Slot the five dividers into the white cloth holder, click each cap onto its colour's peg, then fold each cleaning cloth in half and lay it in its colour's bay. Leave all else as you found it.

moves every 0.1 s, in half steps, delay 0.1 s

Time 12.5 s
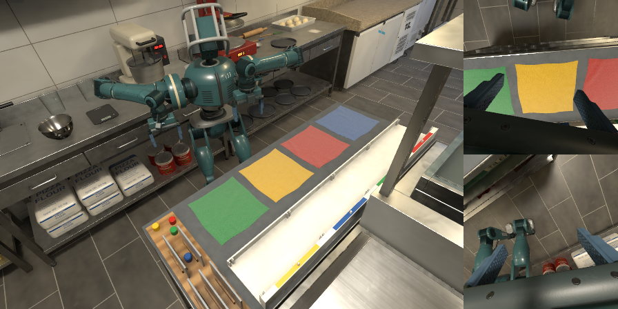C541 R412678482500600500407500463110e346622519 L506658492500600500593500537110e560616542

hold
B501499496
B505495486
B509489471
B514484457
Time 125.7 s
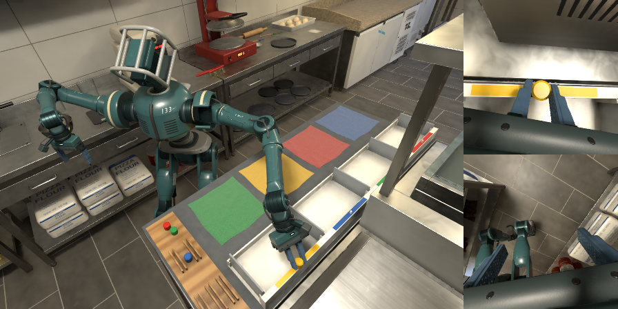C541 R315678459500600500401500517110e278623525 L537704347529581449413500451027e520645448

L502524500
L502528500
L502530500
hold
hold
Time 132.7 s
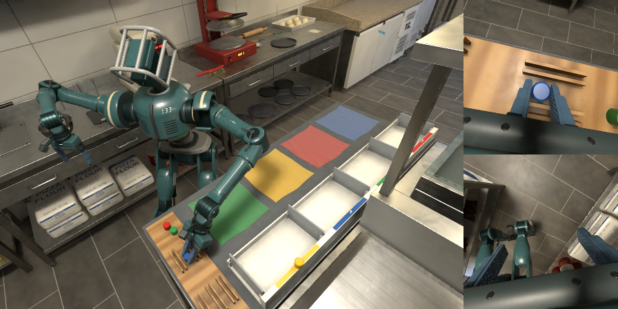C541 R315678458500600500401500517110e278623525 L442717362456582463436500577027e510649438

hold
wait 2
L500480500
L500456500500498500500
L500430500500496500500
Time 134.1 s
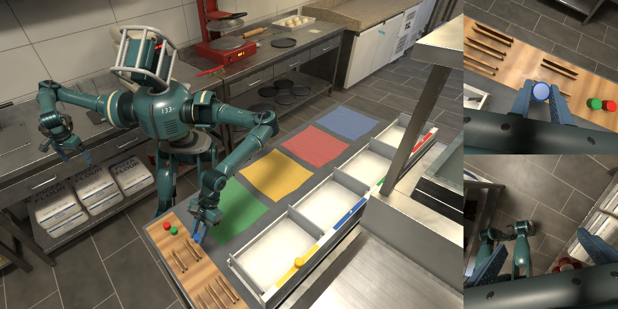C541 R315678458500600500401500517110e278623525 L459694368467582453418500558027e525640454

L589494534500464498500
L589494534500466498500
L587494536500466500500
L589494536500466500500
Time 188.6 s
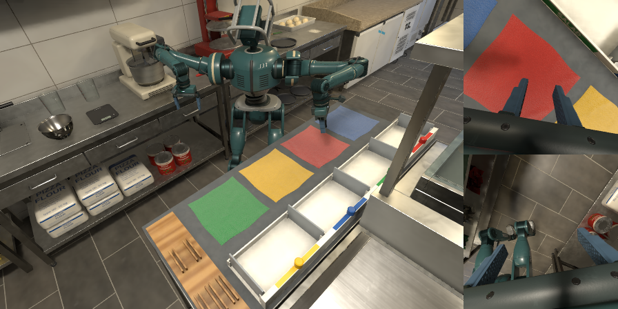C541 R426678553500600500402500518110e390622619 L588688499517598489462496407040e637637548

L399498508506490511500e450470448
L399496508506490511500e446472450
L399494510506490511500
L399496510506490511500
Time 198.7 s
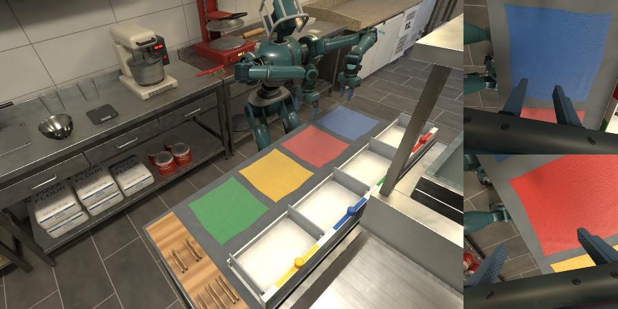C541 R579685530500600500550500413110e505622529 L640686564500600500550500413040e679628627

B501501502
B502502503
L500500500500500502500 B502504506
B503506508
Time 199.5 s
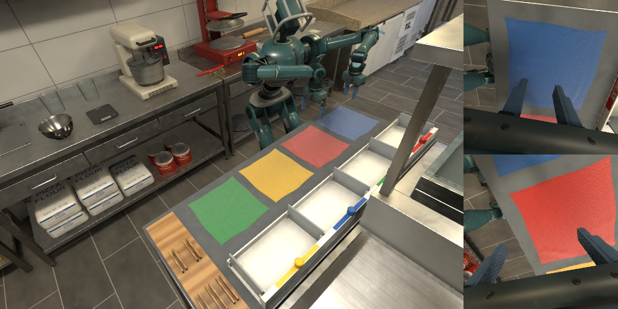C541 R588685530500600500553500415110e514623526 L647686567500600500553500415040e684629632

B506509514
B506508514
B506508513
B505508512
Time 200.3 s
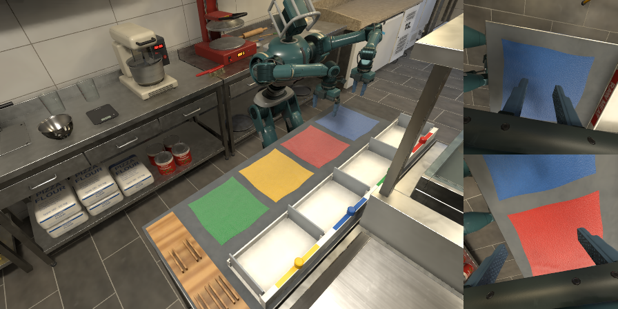C541 R603685532500600500559500419110e529622524 L660686573500600500559500419040e692629641

hold
hold
hold
hold
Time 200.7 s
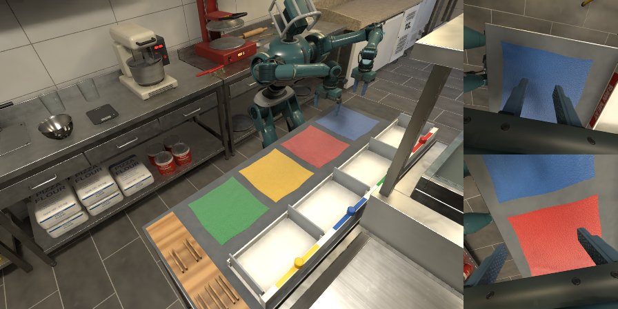C541 R604685532500600500559500419110e530622523 L660686574500600500559500419040e692629641

hold
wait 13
R508508503500500500460 L500508498
R519516507500498500460 L502520498500498500500
R528526511500498500460 L505530497
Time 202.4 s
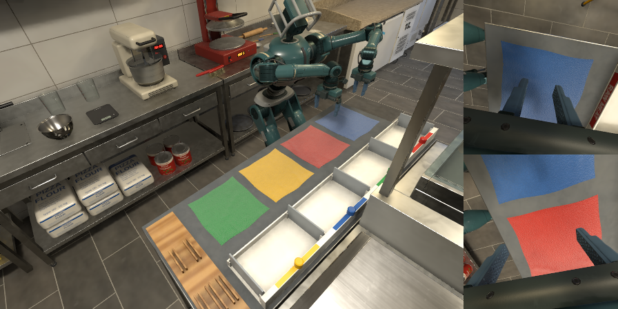C541 R606687533500600500560500420098e532623523 L660688573500600500559500420040e693629641

R534532514500498500460 L505536495500498500500
R536536515500498500460 L505538495500496500500
R538536515500498500461 L505540495
R538536515500498500500 L505540495500496500500
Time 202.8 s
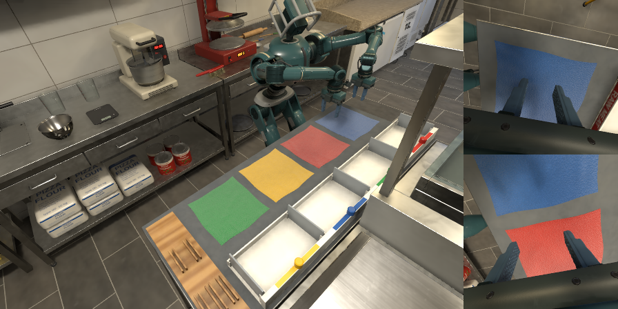C541 R613694536500600500561500421062e541626523 L661695572500600500561500421040e693633640

R540534515 L503538494
R538534515500496500500 L505538495500498500500
R538534515 L505540495500496500500
R538536515 L505540495
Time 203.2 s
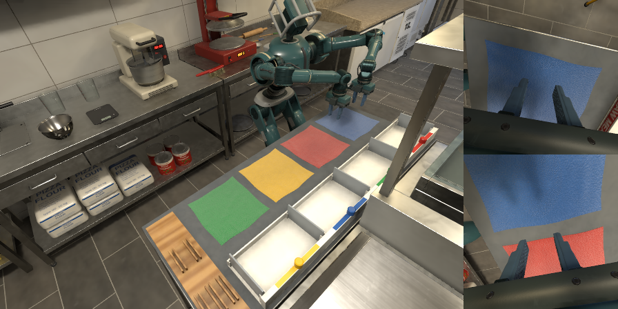C541 R621701539499600500562500422041e550629524 L662704571500600500563501422040e693637638

R536536515500498498500 L503538496
R530538514 L502538498498498500500
R523542508 L500540498
R513548504500498500500 L500540498
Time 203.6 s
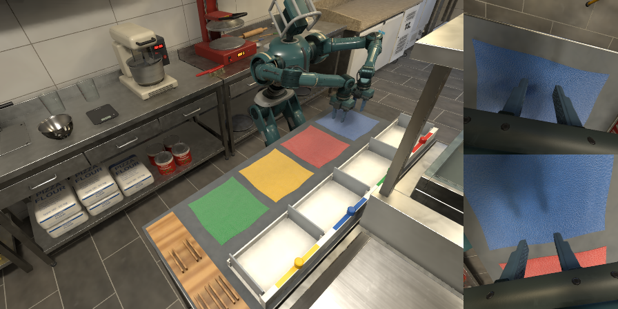C541 R627709542500600500563500422041e557634525 L663712571500600500564500423040e694641637

R506550503 L500538500
R502542500 L500532500
R502532500 L500524500
R500518500 L500512500
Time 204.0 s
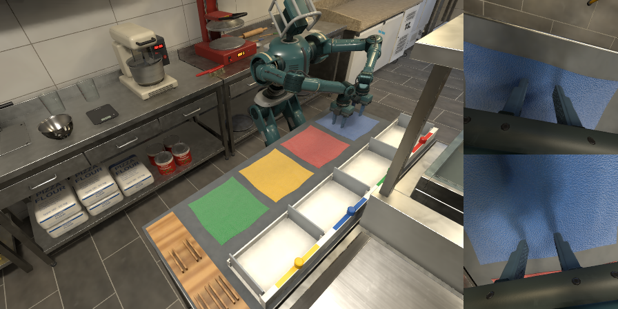C541 R628718542500600500564500423041e560638525 L663719571500600500564500423040e694644636

hold
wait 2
L500500500
R500498498
hold
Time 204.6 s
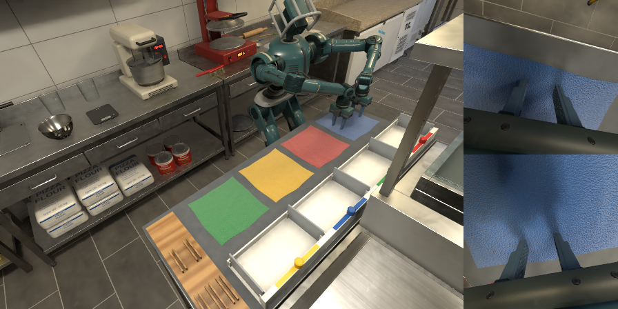C541 R628719542500600500564500423041e560639525 L663719571500600500564500423040e694644636

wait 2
R500502500 L500502500
R500504500 L500504500
R500506500 L500506500
R500506500 L500508500
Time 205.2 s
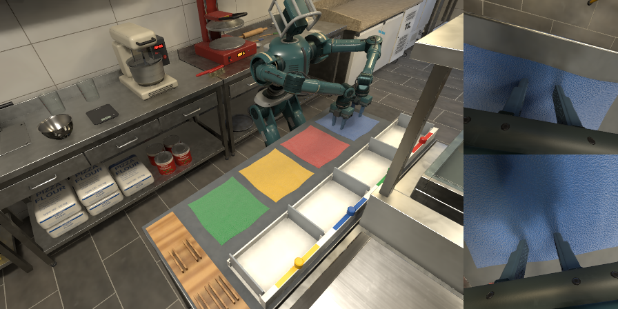C541 R628720542500600500564500423041e560639525 L663720571500600500564500423040e694645636

R500508500 L500508500
R500508500 L500508500
R502508500
R502506500
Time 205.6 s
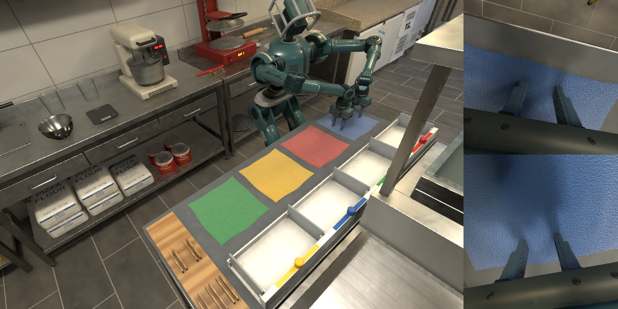C541 R628721542500600500564500423041e560640525 L663720571500600500564500423040e694645636

R500508500
hold
L498506500
hold
R500506500 L500508500
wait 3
L500506500
hold
R500506500500500500494 L500506500502500500495
hold
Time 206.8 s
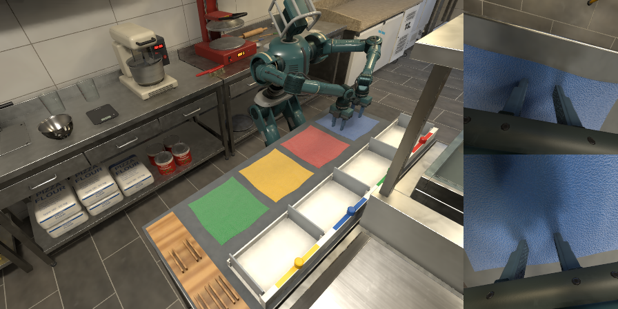C541 R628721542500600500564500423041e560640525 L663720571500600500564500423040e694645636

L498508500
hold
R500506498500500500496 L498508502500500502496
hold
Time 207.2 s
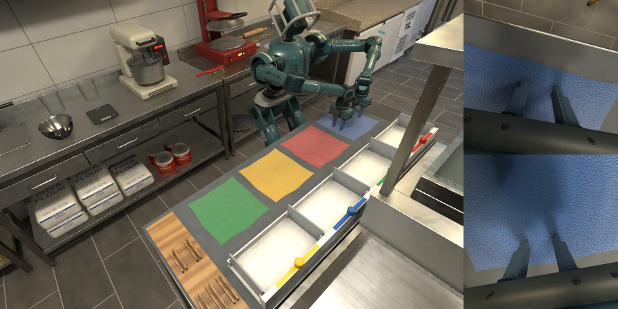C541 R628721542500600500564500423032e560640525 L663720571500600500564500423032e694645635

R500508498 L500506502
hold
R500506498500500500496 L500508500502500500496
hold
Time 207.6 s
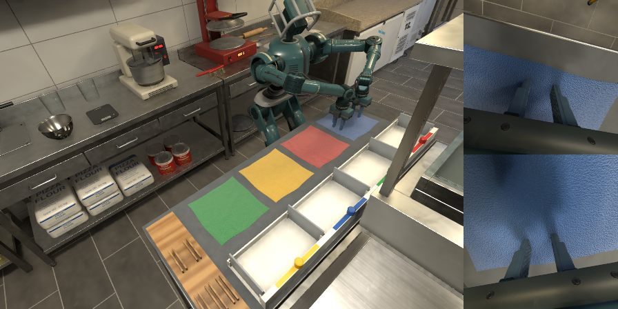C541 R628721542500600500564500423029e560640525 L663720571500600500564500423029e694645636

hold
hold
R500508500500500500495 L500508502500500502495
hold
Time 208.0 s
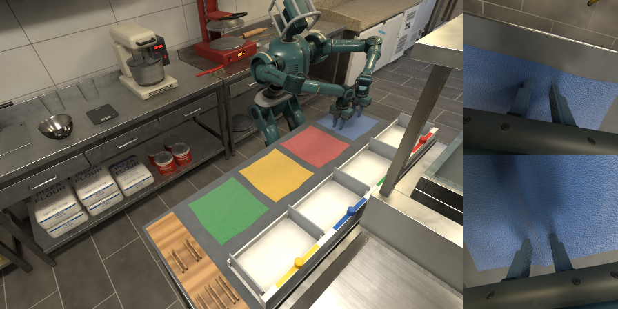C541 R628721542500600500564500423024e560640525 L663720571500600500564500423024e694645636

L500506502
R500506498
R500506498500500502495 L500508502502500500495
hold
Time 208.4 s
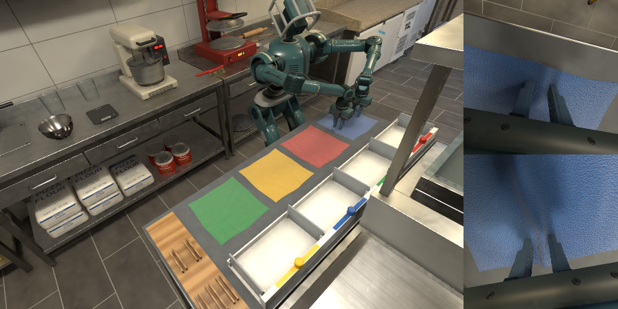C541 R628721542500600500564500423020e560640525 L663720571500600500564500423020e694645636

hold
R500508500
R500508500500500500496 L500508502502500500496
hold
R498506500
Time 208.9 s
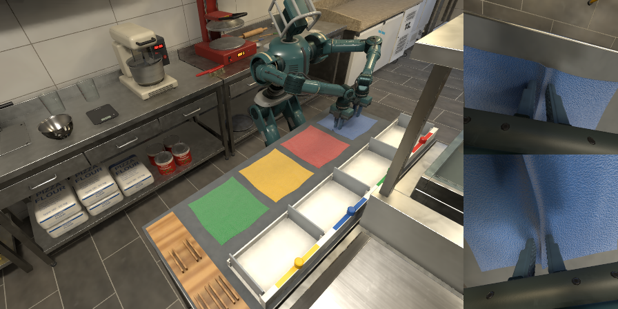C541 R628721542500600500564500423017e560640525 L663720571500600500564500423017e694645635

hold
R500506500500500500495 L500508502500500502495
R500508500
L500508502502500500500
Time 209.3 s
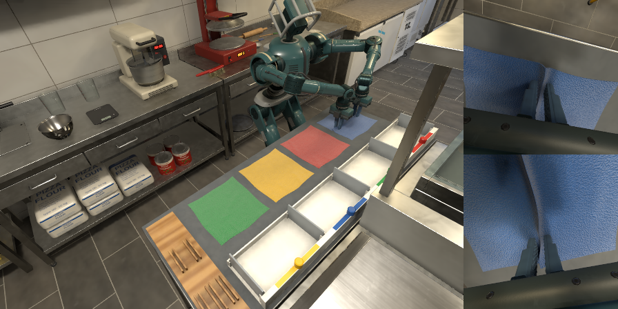C541 R628721542500600500564500423012e560640525 L663720571500600499564500423012e694645636

hold
R500506500500500500497 L500508502502500500497
L500508502502500502497
hold
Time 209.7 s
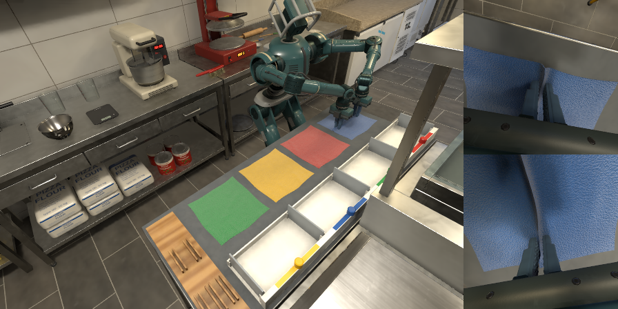C541 R628721542501600500564499423009e560640525 L663720571500600500564500423009e694645635

hold
R500508498500500500495 L500508502500500500495
hold
R498506500
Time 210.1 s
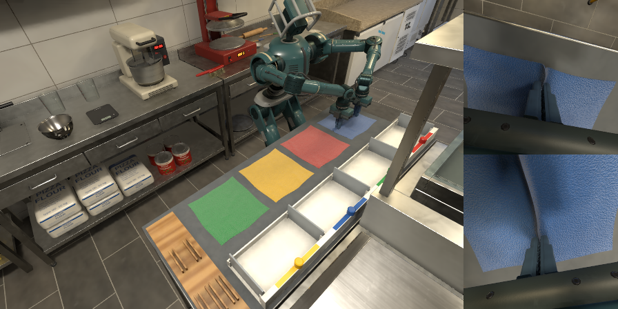C541 R628721542501600500564499423002e560640525 L663720570500600499564500423002e694645636

hold
hold
R498508500
R498508500502500502500
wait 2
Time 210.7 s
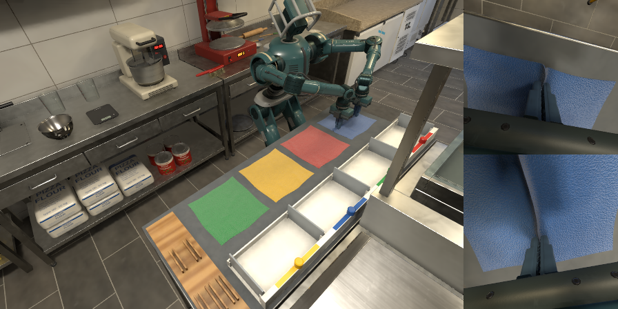C541 R628721542500600500564500423002e560640525 L663720570500600499564500423002e694645636

hold
hold
hold
R498506500
hold
R498508500
hold
hold
hold
hold
hold
hold
R498506500
hold
R498508500
hold
hold
hold
hold
hold
hold
R498506500
hold
R498508500
hold
hold
hold
hold
hold
hold
R498506500
hold
R498508500
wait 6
R498506500
hold
R498508500
hold
hold
hold
hold
hold
R498498500 L500500502
R498488500 L500490502
R498474500 L500476502
R498464502 L500464502
